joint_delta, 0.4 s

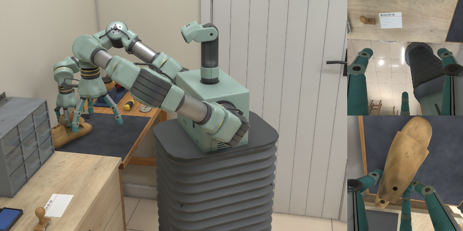R joints -45 130 18 89 -77 70 45, 486 -466 88, 1 0 -100, -61 79 0, 34, tips 0 -60 146, 4 7 146, -5 6 147. L joints 128 18 -97 87 -96 120 -62, 450 51 332, 0 0 -100, 0 -100 0, 142, tips 0 82 147, 71 -41 147, -71 -41 147. Torso joints 319. Base. Camera 657 1464 1001, -29 -86 -43, -94 33 -3

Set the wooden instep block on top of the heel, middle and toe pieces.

R489504504490507506490510t500549488i461473452m540474452 L500500500500500500500500
